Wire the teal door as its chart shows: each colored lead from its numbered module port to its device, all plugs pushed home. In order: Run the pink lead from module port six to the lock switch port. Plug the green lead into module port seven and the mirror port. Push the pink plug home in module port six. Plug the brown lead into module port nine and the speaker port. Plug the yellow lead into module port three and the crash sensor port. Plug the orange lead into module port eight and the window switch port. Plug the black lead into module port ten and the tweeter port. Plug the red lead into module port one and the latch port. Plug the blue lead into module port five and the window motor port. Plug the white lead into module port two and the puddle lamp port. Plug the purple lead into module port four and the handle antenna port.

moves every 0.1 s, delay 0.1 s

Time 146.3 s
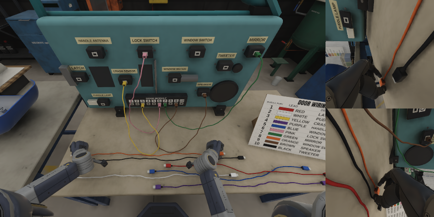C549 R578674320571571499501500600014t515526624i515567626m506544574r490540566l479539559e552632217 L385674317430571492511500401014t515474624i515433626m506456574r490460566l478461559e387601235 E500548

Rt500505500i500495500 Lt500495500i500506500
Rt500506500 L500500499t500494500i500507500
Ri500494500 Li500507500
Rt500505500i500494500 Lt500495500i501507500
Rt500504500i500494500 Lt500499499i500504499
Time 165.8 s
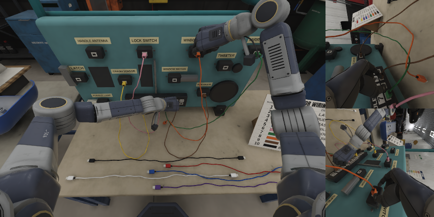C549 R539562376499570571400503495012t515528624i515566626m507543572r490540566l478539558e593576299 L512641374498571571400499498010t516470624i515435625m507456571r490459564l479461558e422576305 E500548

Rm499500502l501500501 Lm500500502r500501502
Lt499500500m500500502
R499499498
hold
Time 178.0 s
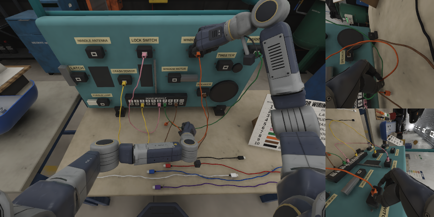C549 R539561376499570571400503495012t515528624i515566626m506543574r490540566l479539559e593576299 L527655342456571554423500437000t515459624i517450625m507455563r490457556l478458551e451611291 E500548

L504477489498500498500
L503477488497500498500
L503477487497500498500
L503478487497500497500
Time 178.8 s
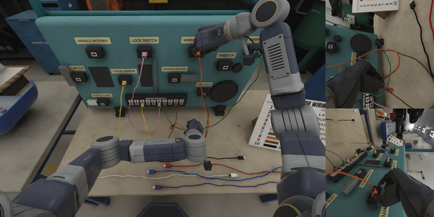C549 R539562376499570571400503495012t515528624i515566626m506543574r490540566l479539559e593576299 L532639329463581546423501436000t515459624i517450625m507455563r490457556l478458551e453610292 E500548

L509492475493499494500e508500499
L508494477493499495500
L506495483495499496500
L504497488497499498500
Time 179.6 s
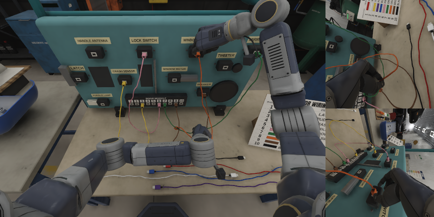C549 R539562377499570571400503495012t515528624i515566626m506543574r490540566l479539559e593576299 L537636318469588535425500434000t515459624i517450625m507455563r490457556l478458551e457610291 E500548

hold
hold
hold
hold
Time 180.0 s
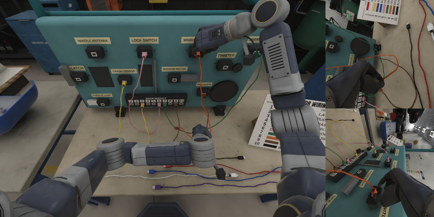C549 R539562376499570571400503495012t515528624i515566626m506543574r490540566l479539559e593576299 L537636318469588535425500434000t515459624i517450625m507455563r490457556l478458551e457610291 E500548

hold
hold
hold
hold
hold
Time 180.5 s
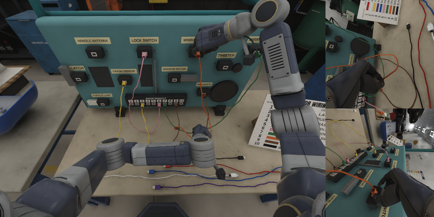C549 R539562376499570571400503495012t515528624i515566626m506543574r490540566l479539559e593576299 L537636318469588535425500434000t515459624i517450625m507455563r490457556l478458551e457610291 E500548

L499499499
L498496501501500500500
L496492503
L494487506502500501500
L493483509503501502500
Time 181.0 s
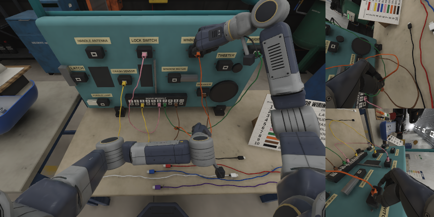C549 R539562376499570571400503495012t515528624i515566626m506543574r490540566l479539559e593576299 L535633320468588536425500434000t515459624i517450625m507455563r490457556l478458551e457609292 E500548

L493479510503501503500
L493478508503500502500
L496477505502500501500
L497476502
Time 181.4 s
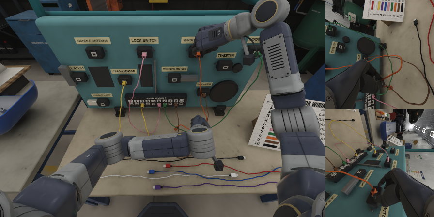C549 R539562376499570571400503495012t515528624i515566626m506543574r490540566l479539559e593576299 L533624324466585540424501435000t515459624i517450625m507455563r490457556l478458551e457606295 E500548

L499476499e506486509
L501478495500499500500
L505484489499499499500
L509492483497499497500
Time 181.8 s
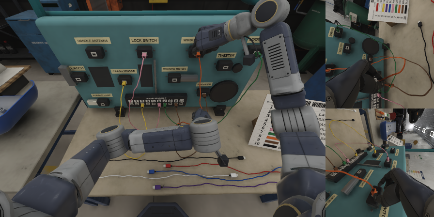C549 R539562376499570571400503495012t515528624i515566626m506543574r490540566l479539559e593576299 L534615322466586539425500434000t515459624i517450625m507455563r490457556l478458551e461601298 E500548

L511498479496498497500
L512502477496498497500
L510503481497498497500
L507502487498499498500
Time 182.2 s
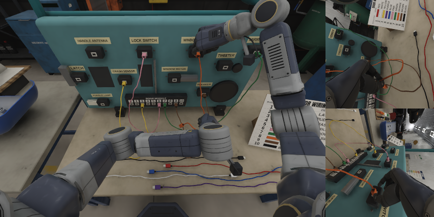C549 R538562376499570571400503495012t515528624i515566626m506543574r490540566l479539559e593576299 L539616314469589534427500432000t515459624i517450625m507455563r490457556l478458551e467602296 E500548

L503501493
L500500497499500499500
hold
hold
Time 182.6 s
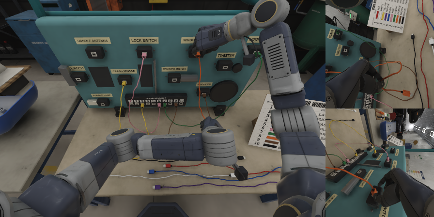C549 R538562377499570571400503495012t515528624i515566626m506543574r490540566l479539559e593576299 L540616312470590532427500432000t515459624i517450625m507455563r490457556l478458551e468602296 E500548

hold
hold
hold
hold
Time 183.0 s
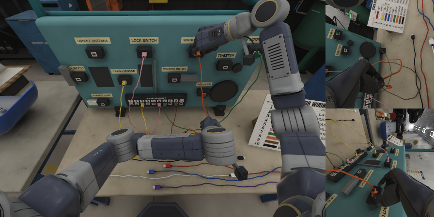C549 R538562377499570571400503495012t515528624i515566626m506543574r490540566l479539559e593576299 L540616312471590532427500432000t515459624i517450625m507455563r490457556l478458551e468602296 E500548

hold
hold
hold
hold
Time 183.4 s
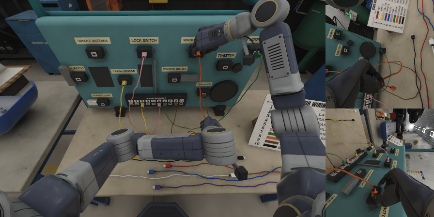C549 R538562376499570571400503495012t515528624i515566626m506543574r490540566l479539559e593576299 L540616312471590532427500432000t515459624i517450625m507455563r490457556l478458551e468602296 E500548

hold
hold
hold
hold
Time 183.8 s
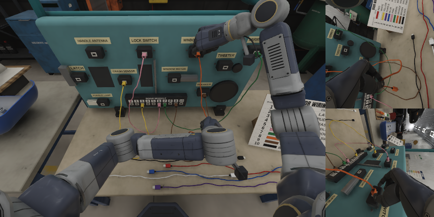C549 R538562377499570571400503495012t515528624i515566626m506543574r490540566l479539559e593576299 L540616312471590532427500432000t515459624i517450625m507455563r490457556l478458551e468602296 E500548

hold
hold
hold
hold
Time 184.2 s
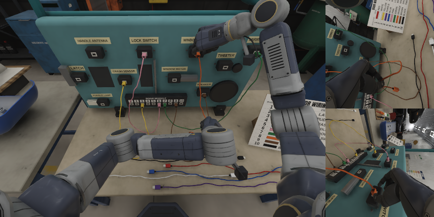C549 R538562377499570571400503495012t515528624i515566626m506543574r490540566l479539559e593576299 L540616312470590532427500432000t515459624i517450625m507455563r490457556l478458551e468602296 E500548

hold
hold
hold
hold
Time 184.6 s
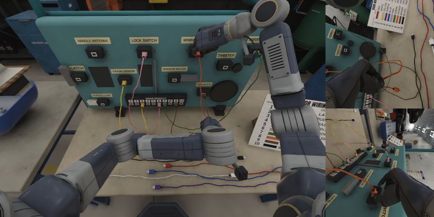C549 R538562377499570571400503495012t515528624i515566626m506543574r490540566l479539559e593576299 L540616312470590532427500432000t515459624i517450625m507455563r490457556l478458551e468602296 E500548

hold
hold
hold
hold
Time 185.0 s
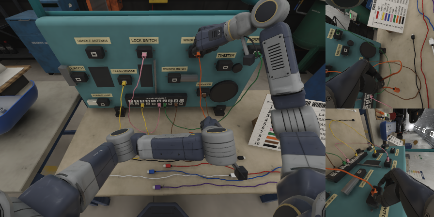C549 R538562377499570571400503495012t515528624i515566626m506543574r490540566l479539559e593576299 L540616312471590532427500432000t515459624i517450625m507455563r490457556l478458551e468602296 E500548

hold
L499500500
L498502503501500500500
L496506507501500501500
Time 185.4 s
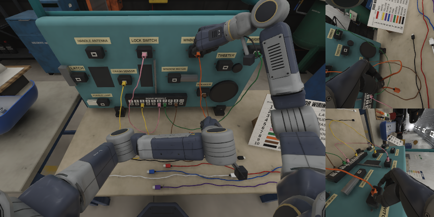C549 R538562377499570571400503495012t515528624i515566626m506543574r490540566l479539559e593576299 L540617313470590532427500432000t515459624i517450625m507455563r490457556l478458551e467602296 E500548

L494512514502501501500
L492516520502501501500
L490519524502501502500
L491520525502502502500e482504501
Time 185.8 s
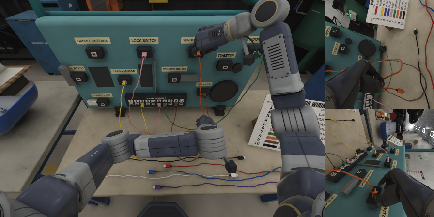C549 R538562377499570571400503495012t515528624i515566626m506543574r490540566l479539559e593576299 L537623321469588535426500433000t515459624i517450625m507455563r490457556l478458551e461605295 E500548

L492522522502501502500e484504500
L493522518502501501500
L495521513
L496520508
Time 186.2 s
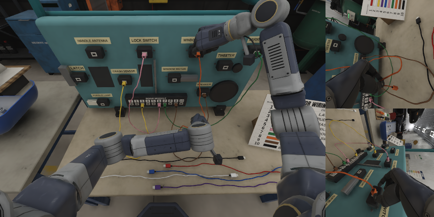C549 R539562376499570571400503495012t515528624i515566626m506543574r490540566l479539559e593576299 L534633330467587537425500434000t515459624i517450625m507455563r490457556l478458551e455607294 E500548

L498520502
L501519498
L504517492499500499500
L506515487498500498500
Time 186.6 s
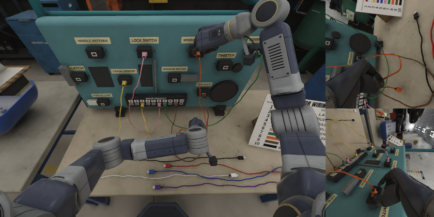C549 R539562376499570571400503495012t515528624i515566626m506543574r490540566l479539559e593576299 L535642329468587537425500434000t515459624i517450625m507455563r490457556l478458551e455611291 E500548

L508514484498500498500
L509513482498500497500
L510514480497500497500e505504495
L509514480497499497500
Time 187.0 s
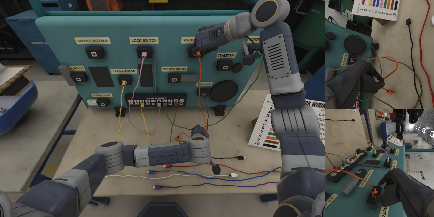C549 R539562376499570571400503495012t515528624i515566626m506543574r490540566l479539559e593576299 L539648322471590533425500434000t515459624i517450625m507455563r490457556l478458551e457613289 E500548

L509514480497498497500
L509515480496498496500
L509515481496499496500
L509515481496499496500
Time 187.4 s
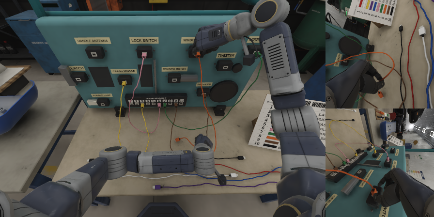C549 R538562377499570571400503495012t515528624i515566626m506543574r490540566l479539559e593576299 L544655314475593528426500432000t515459624i517450625m507455563r490457556l478458551e459616285 E500548

L508515481496499496500
L507516482496499496500
L507516483496498496500
L507516484496498496500
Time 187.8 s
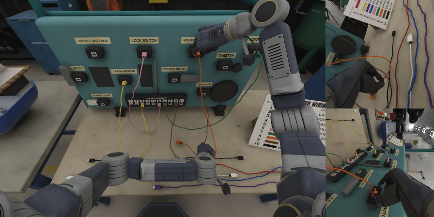C549 R538562377499570571400503495012t515528624i515566626m506543574r490540566l479539559e593576299 L548662306480596521428500431000t515459624i517450625m507455563r490457556l478458551e460619281 E500548

L506515485496499496500
L505514486496499496500
L503510490497499496500
L502506493
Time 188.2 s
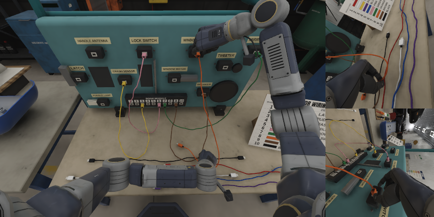C549 R538562377499570571400503495012t515528624i515566626m506543574r490540566l479539559e593576299 L551669300485598516429500429000t515459624i517450625m507455563r490457556l478458551e461622278 E500548

L500503496499500499500
hold
hold
hold
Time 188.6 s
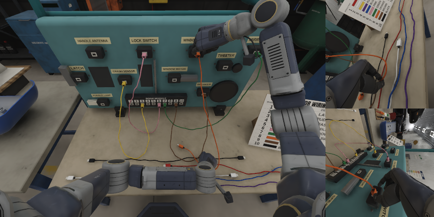C549 R538562377499570571400503495012t515528624i515566626m506543574r490540566l479539559e593576299 L551670299486598515429500429000t515459624i517450625m507455563r490457556l478458551e460622277 E500548

hold
hold
L500501499
L500503499e501498503
L499504499
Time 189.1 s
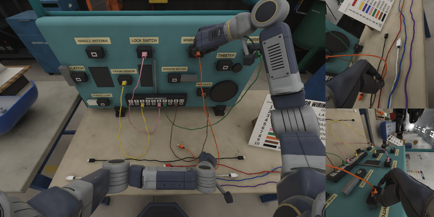C549 R538562377499570571400503495012t515528624i515566626m506543574r490540566l479539559e593576299 L551670299486598515429500429000t515459624i517450625m507455563r490457556l478458551e461622278 E500548

L499504500t502484494i503517493
Lt501490496i501510496m500500502r500501502l500501501
L499500499t500502499i499495500m500501507r500502507l501502505
Lt500509500i498486501m500501507r500502506
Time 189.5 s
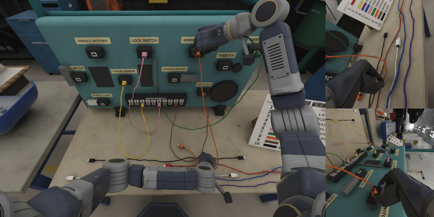C549 R538562377499570571400503495012t515528624i515566626m506543574r490540566l479539559e593576299 L551671300486598515429500429000t515461624i517451625m507456566r490459559l478460553e461622278 E500548

Lt500509500m500500506
Li498485500m500500505r500500502l500500502
Li500495499r500500502
Li500500499r500500502l500500502
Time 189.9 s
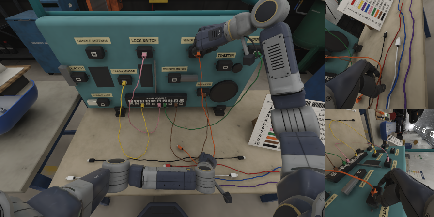C549 R538562377499570571400503495012t515528624i515566626m506543574r490540566l479539559e593576299 L551671300486598515429500429009t515470624i515435626m507456573r490460563l478461557e460622277 E500548

Lr500500502
L499498499i500501500r500500502l500500502
L499497500
L498491501
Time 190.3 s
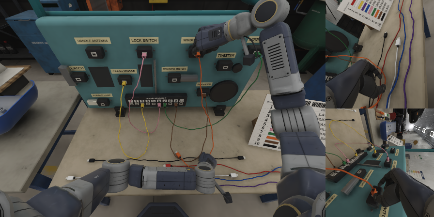C549 R538562377499570571400503495012t515528624i515566626m506543574r490540566l479539559e593576299 L551671300486598515429500429008t515470624i515437625m507456574r490460566l478461559e460622278 E500548

L496483502t500504500i500496500l501500501
L494477504500499501500
L493474506501499502500
L491479510503497504500
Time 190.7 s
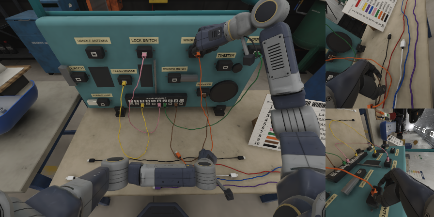C549 R538562377499570571400503495012t515528624i515566626m506543574r490540566l479539559e593576299 L549662302484598515430500429014t515474624i515433625m507456574r490460566l479461560e460620279 E500548

L489487514506495507500
L488495518508493511500
L487499521509492513500
L486502522510491513500e516488509
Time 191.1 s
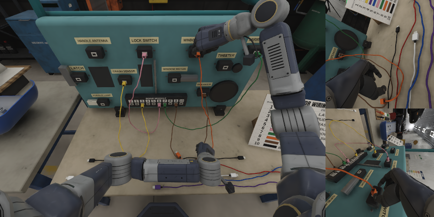C549 R539562377499570571400503495012t515528624i515566626m506543574r490540566l479539559e593576299 L544659310468592523437498422014t515474624i515433625m507456574r490460566l479461560e464617283 E500548

L486503522510491513500
L486502522510491514500
L486503522510492513500
L485504522509493512500
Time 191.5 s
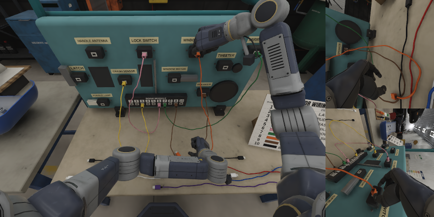C549 R538562377499570571400503495012t515528624i515566626m506543574r490540566l479539559e593576299 L537660320447580530449499414014t515474624i515433625m507456574r490460566l479461560e471613285 E500548

L483506520507493510500
L484507516505496507500
L487506510503498503500
L492503505
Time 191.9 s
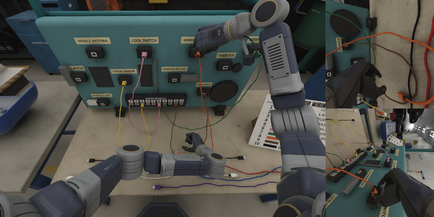C549 R538562377499570571400503495012t515528624i515566626m506543574r490540566l479539559e593576299 L530662328437571532455500411014t515474624i515433625m507456574r490460566l479461560e473612285 E500548

hold
L499500499
hold
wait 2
L496500493499507499500t500498500i500502500
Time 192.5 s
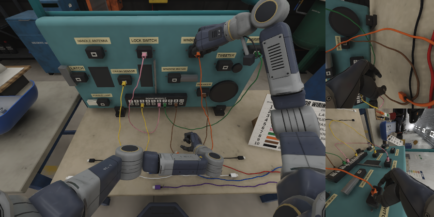C549 R538562377499570571400503495012t515528624i515566626m506543574r490540566l479539559e593576299 L529663328437571532455500411014t515474624i515433625m507456574r490460566l479461560e472612285 E500548

L494501487497513498500t500493499i500507499m500500498r500500498l500500498
L492501484497516497500t500498500i500502500m499500500r499500500l500501500e465510501
L491500484497517496500t500501500i500498500m500500501r500500501
L491501484496518496500t500503501r500500501l500500501
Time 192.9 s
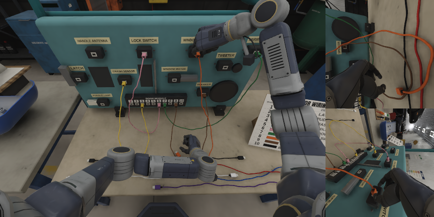C549 R538562376499570571400503495012t515528624i515566626m506543574r490540566l479539559e593576299 L528663323447574541439499421009t515470624i516436625m506456573r490460565l479461559e458616285 E500548

L491501484496518496500
L491501484496518496500
L492502484496517497500e465502495
L494510488497512498500e475500496
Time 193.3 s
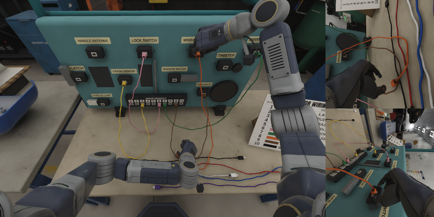C549 R539562377499570571400503495012t515528624i515566626m506543574r490540566l479539559e593576299 L525664317464580548419499441013t515473625i516434625m507456574r490460566l479461560e442619282 E500548

L496517493498507498500e485501495
L498519497499503499500
L499516499500501500500t500494500i500503501
L499510499
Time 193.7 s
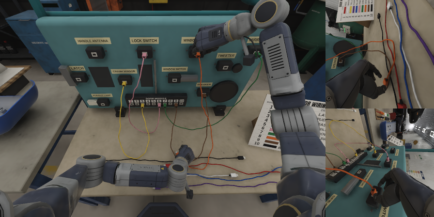C549 R539562377499570571400503495012t515528624i515566626m506543574r490540566l479539559e593576299 L524671315470581550414500449012t515472625i516434625m507456574r490460566l479461560e438621280 E500548

L499504499t500494500i500505500
Lt500495500i500507500
Lt500495500i500502500
Lt501495498i501506498
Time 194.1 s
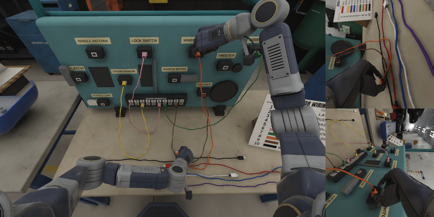C549 R539562377499570571400503495012t515528624i515566626m506543574r490540566l479539559e593576299 L524673314470581550414500449005t515467625i515438627m507456574r490460566l479461560e438621279 E500548

Lt501487496i502514496m500500498r500500498l500500498
Lt502481493i503520493m500500497r500500497l501500497
Lt502480493i503521493m500500497r500500497
Lm500500497r500500497l501499497
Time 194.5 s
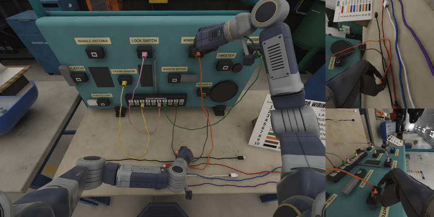C549 R539562377499570571400503495012t515528624i515566626m506543574r490540566l479539559e593576299 L524673314470581550414499449003t515465625i515439626m507456572r490460564l479461557e438621279 E500548

Lm500500497r500500497
Lm500500497r500500497l500500498
L500498499m500500497r500500497l500500498
L499494499
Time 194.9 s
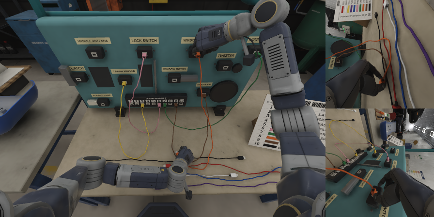C549 R539562377499570571400503495012t515528624i515566626m506543574r490540566l479539559e593576299 L524673314470581550414499449003t515466625i515439626m507456568r490460560l479460555e438621279 E500548

L499485500m500500497r500499497l500499498
L498476503500501500500
L496468507501504500500m500500497l500499498e491489513
L493461512503508501500r499499499e485484517
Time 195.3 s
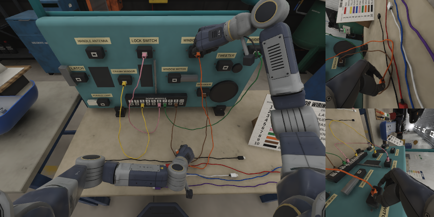C549 R539562377499570571400503495012t515528624i515566626m506543574r490540566l479539559e593576299 L523665316471581550413500450003t515466625i515439626m507456565r490459557l479459552e436618282 E500548

L490459520504511501500e479478519
L488461527504514501500m500499499r500498499l500499499
L487466534505516501500
L487473540505517501500
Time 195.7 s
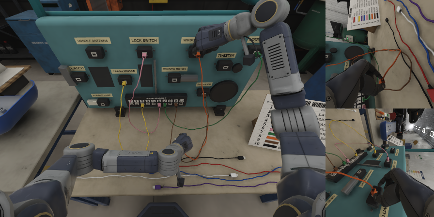C549 R539562377499570571400503495012t515528624i515566626m506543574r490540566l479539559e593576299 L520648326480578560406501467003t515466625i515439626m507455563r490458556l478458551e425607290 E500548

L487481544505516501500e472460517
L488488548505515501500
L490495550504513501500
L491500551503509500500
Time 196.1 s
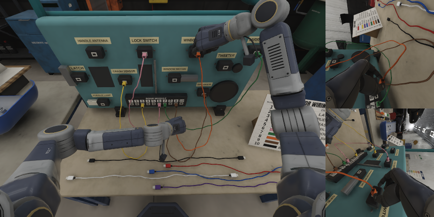C549 R539562376499570571400503495012t515528624i515566626m506543574r490540566l479539559e593576299 L515641346493572569400500490003t515466625i515439626m507455563r490457556l478458550e416590297 E500548

L493504548502506500500
L496507543
L498506533
L498505522
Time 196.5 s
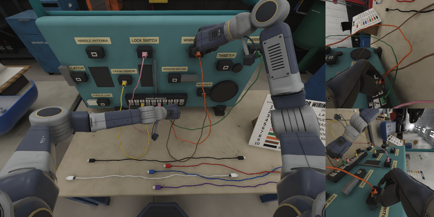C549 R539562376499570571400504495012t515528624i515566626m506543574r490540566l479539559e593576299 L513643367498571570400500497003t515466625i515439626m507455563r490457556l478458550e421580303 E500548

L498503511
hold
hold
hold
